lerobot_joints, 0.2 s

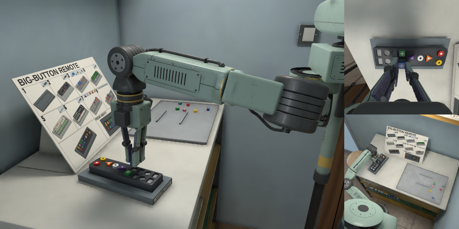R joints -77 106 82 92 -106 -98 -93, 684 259 78, -1 0 -100, 97 -24 -1, 15. Torso joints 597. Camera 444 846 419, 22 -92 -34, -97 -23 0
{"j1.pos": -77.3, "j2.pos": 105.7, "j3.pos": 81.9, "j4.pos": 91.8, "j5.pos": -106.3, "j6.pos": -97.8, "j7.pos": -92.9, "grip.pos": 13, "t1.pos": 597.3}

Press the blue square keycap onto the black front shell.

{"j1.pos": -77.2, "j2.pos": 105.5, "j3.pos": 82.0, "j4.pos": 91.7, "j5.pos": -106.3, "j6.pos": -97.8, "j7.pos": -93.2, "grip.pos": 7, "t1.pos": 597.3}
